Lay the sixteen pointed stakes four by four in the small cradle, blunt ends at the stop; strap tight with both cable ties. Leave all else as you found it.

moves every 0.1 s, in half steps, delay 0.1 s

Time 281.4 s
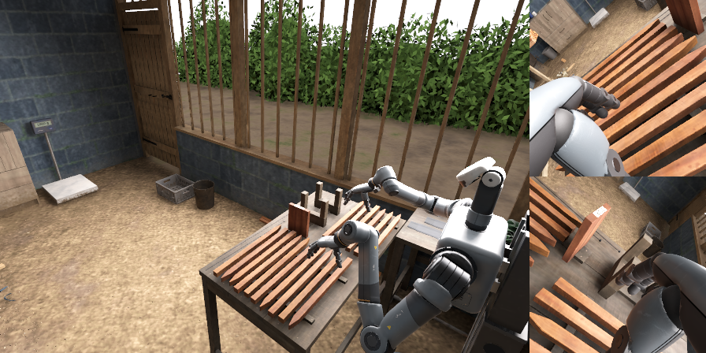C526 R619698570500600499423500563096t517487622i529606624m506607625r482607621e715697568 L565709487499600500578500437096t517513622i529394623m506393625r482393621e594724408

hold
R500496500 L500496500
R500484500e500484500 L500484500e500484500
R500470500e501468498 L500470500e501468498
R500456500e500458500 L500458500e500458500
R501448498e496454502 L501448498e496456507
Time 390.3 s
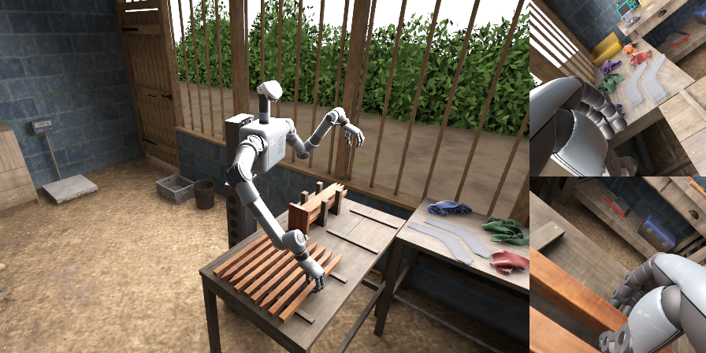C526 R556745487500600500576500435022t517525624i525564624m506564625r486563621e476637530 L641661690516598488422520560032t517477623i526429625m506429624r485428621e568690735

Rt504532487i499484495m500492497r500496498
Ri498480493m500489496r501492498
Rt503529488i498479493m500488496
Rt503530487r501493498
R502494501
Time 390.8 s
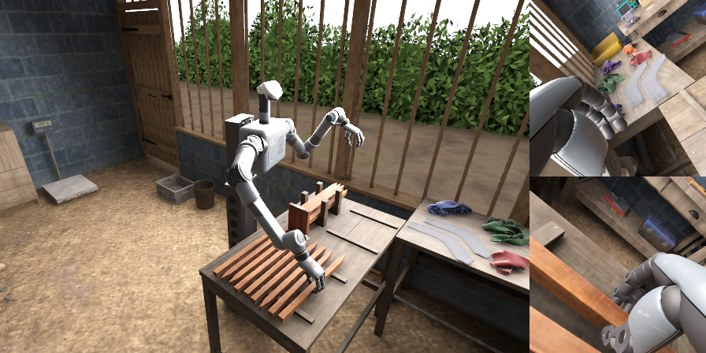C526 R556745487500600500576500435019t517531622i525566624m506566624r486565621e476637530 L641661690516598488422520560032t517477623i526429625m506429624r485428621e568690735

R502476501
R503456507
R511438527
R524428550e492446504
R540436573e499456504
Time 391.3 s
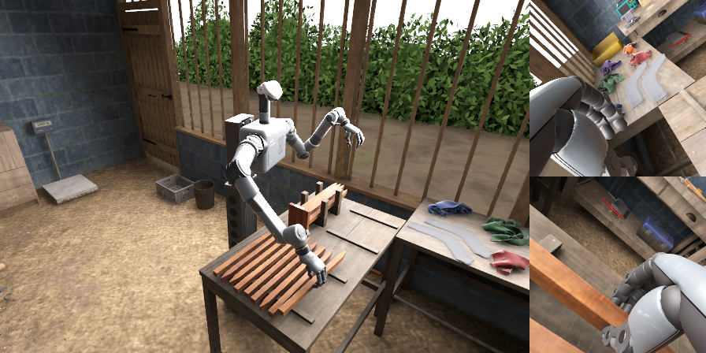C526 R558736490500600500576500435019t517530623i525566624m506565624r486564621e474631530 L641661690516598488422520560032t517477623i526429625m506429624r485428621e568690735

R550452591500500500500e506478502
R552464598e510490499
R552466598e518492498
R551466599e528496497
R553464601e536498497
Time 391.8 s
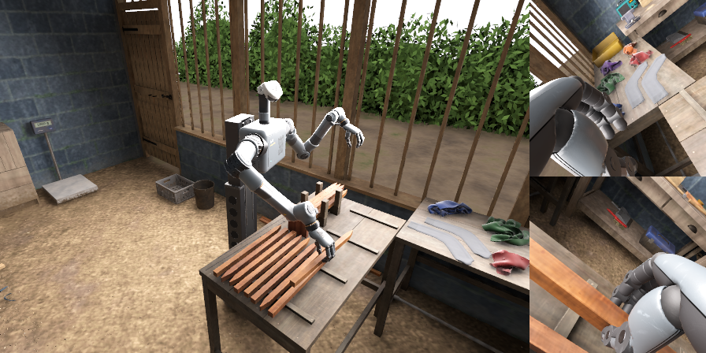C526 R570723513500600500576500435019t517530623i525566624m506565624r486564621e476624530 L641661690516598488422520560032t517477623i526429625m506429624r485428621e568690735

R554466599e547500498
R554466599500502500500e550500497
R552466598e558502500
R550468598e561504502
R547466602e568500507
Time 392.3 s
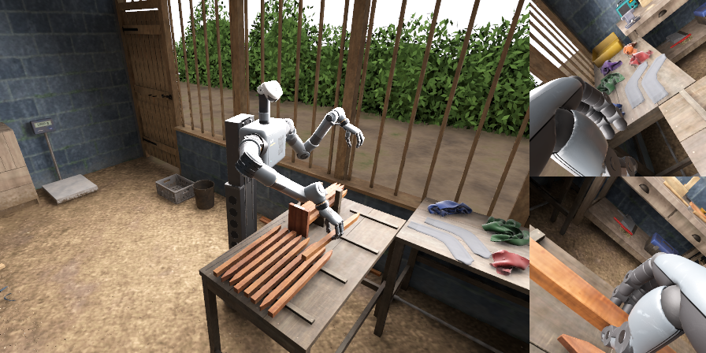C526 R584714540500600500575500434019t517530623i525566624m506565624r486564621e489624530 L641661690516598488422520560032t517477623i526429625m506429624r485428621e569690735

R543468604e572500512
R541470604e574502516
R538474608e579502522
R536474608501500498500e582500529
R533474609e580502532
